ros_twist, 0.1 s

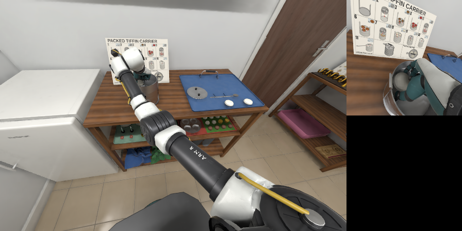R 767 -132 123, 18 19 -97, 74 -67 0, 40, tips 15 9 125, 15 84 125, 6 44 73, -10 41 62, -22 40 56. Base. Head -25 40. Camera 137 -38 507, 60 -32 -73, -42 -91 6

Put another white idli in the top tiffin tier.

twist: {linear: {x: 0.005, y: 0.002, z: 0.025}, angular: {x: 0.00, y: 0.00, z: 0.00}}
gripper: {position: 0.040}
thumb: {thumb_x: 0.000, thumb_y: 0.000, thumb_z: 0.000}
index: {index_x: 0.000, index_y: 0.000, index_z: 0.000}
middle: {middle_x: 0.000, middle_y: 0.000, middle_z: 0.000}
ring: {ring_x: 0.000, ring_y: 0.000, ring_z: 0.000}
little: {little_x: -0.002, little_y: -0.001, little_z: 0.016}
cmd_vel: {linear: {x: 0.000, y: 0.000}, angular: {z: 0.00}}
head: {pan: 0.00, tilt: 0.00}
